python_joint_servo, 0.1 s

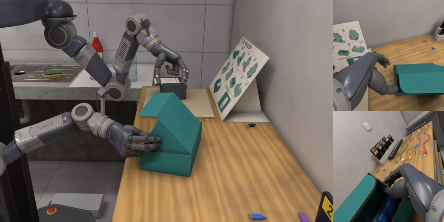R joints 11 2 -41 106 -60 -53 140, 550 -105 903, 90 37 -23, 38 -92 1, 0, tips 15 37 124, 24 52 126, 6 51 126, -11 43 56, -22 42 51. L joints 18 46 -21 110 25 -105 49, 533 137 1005, 15 -48 -86, -95 -31 1, 66, tips 15 -6 124, 23 -87 126, 6 -87 126, -10 -40 66, -21 -39 60. Torso joints 508. Base. Camera 770 -844 1335, -23 89 -40, 97 25 1
right.servo_j([0.190, 0.042, -0.717, 1.842, -1.051, -0.928, 2.452])
right.gripper.move(0.000)
right.move_thumb(0.015, 0.037, 0.124)
right.move_index(0.024, 0.052, 0.126)
right.move_middle(0.006, 0.051, 0.126)
right.move_ring(-0.011, 0.043, 0.056)
right.move_little(-0.022, 0.042, 0.051)
left.servo_j([0.311, 0.809, -0.366, 1.918, 0.430, -1.828, 0.859])
left.gripper.move(0.066)
left.move_thumb(0.015, -0.006, 0.124)
left.move_index(0.023, -0.087, 0.126)
left.move_middle(0.006, -0.087, 0.126)
left.move_ring(-0.010, -0.040, 0.066)
left.move_little(-0.021, -0.039, 0.060)
torso.move(0.508)
base.move(0.000, 0.000, 0.000)

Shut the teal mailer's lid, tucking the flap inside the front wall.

right.servo_j([0.191, 0.040, -0.716, 1.839, -1.035, -0.922, 2.438])
right.move_thumb(0.019, 0.063, 0.114)
right.move_index(0.021, 0.040, 0.120)
right.move_middle(0.004, 0.033, 0.115)
right.move_ring(-0.010, 0.043, 0.056)
left.servo_j([0.258, 0.944, -0.427, 1.791, 0.472, -1.907, 0.850])
left.move_thumb(0.015, -0.005, 0.124)
left.move_middle(0.006, -0.088, 0.125)
